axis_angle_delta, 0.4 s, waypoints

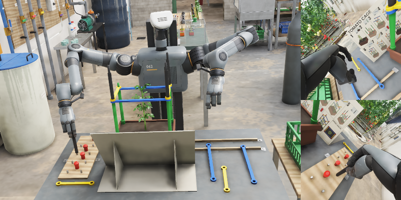R 541 -424 133, 5 3 -100, 96 28 6, 5, tips 17 34 123, 24 57 124, 6 56 124, -13 41 63. L 558 246 262, 0 0 -100, -98 18 0, 14, tips 17 -25 108, 26 -68 109, 6 -44 75, -13 -41 67. Base. Camera 1913 137 910, -91 -11 -40, -9 99 -8

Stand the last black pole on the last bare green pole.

right position: 0.0 0.0 1.7; gripper: 0.0; thumb: 0.4 2.8 -1.3; index: -0.1 -1.6 -0.7; middle: 0.0 -1.6 -0.8; ring: 0.0 0.1 -0.5
left position: 0.0 0.0 0.0; gripper: 1.5; thumb: 0.0 0.1 0.0; index: 0.0 0.0 0.1; middle: 0.0 0.0 0.0; ring: 0.0 0.0 0.0
base: 0.0 0.0 0.0
